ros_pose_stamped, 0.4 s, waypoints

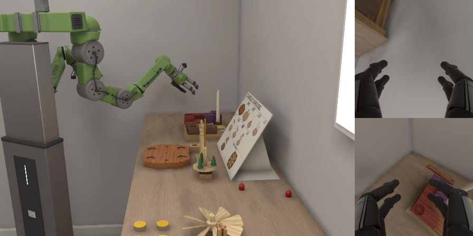R 649 -431 214, 68 -30 -67, -38 -92 2, 61, tips 18 -38 146, 18 39 146, -18 38 147, -18 -38 146. L 515 166 273, 76 -6 -65, 8 100 0, 112, tips 18 64 147, 18 -64 147, -18 -64 147, -18 64 146. Base. Camera -1238 -1343 638, 85 45 -27, 46 -89 -2
right_pose: {position: {x: 0.6485, y: -0.4315, z: 0.2144}, orientation: {x: 0.897, y: -0.175, z: 0.395, w: 0.089}}
right_gripper: {position: 0.0606}
right_thumb: {thumb_x: 0.0184, thumb_y: -0.0380, thumb_z: 0.1464}
right_index: {index_x: 0.0184, index_y: 0.0386, index_z: 0.1464}
right_middle: {middle_x: -0.0184, middle_y: 0.0376, middle_z: 0.1466}
right_ring: {ring_x: -0.0184, ring_y: -0.0378, ring_z: 0.1464}
left_pose: {position: {x: 0.5149, y: 0.1660, z: 0.2730}, orientation: {x: 0.036, y: 0.906, z: -0.018, w: 0.421}}
left_gripper: {position: 0.1122}
left_thumb: {thumb_x: 0.0184, thumb_y: 0.0644, thumb_z: 0.1468}
left_index: {index_x: 0.0184, index_y: -0.0638, index_z: 0.1466}
left_middle: {middle_x: -0.0184, middle_y: -0.0638, middle_z: 0.1466}
left_ring: {ring_x: -0.0184, ring_y: 0.0639, ring_z: 0.1465}
base: {forward: 0.0000, left: 0.0000, turn_left: 0.000}

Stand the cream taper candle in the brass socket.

finished: true
